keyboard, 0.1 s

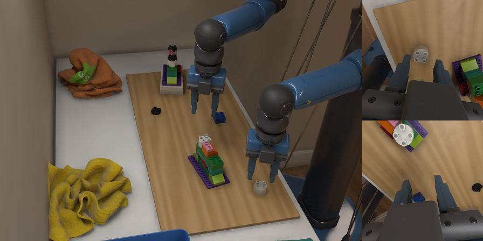R 88 694 960, 0 100 0, -98 0 19, 43. L 226 757 778, 0 100 0, -99 0 16, 43. Base. Camera 825, 2 61 79, 100 -4 0

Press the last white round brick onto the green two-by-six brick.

R> d1 w19 e8
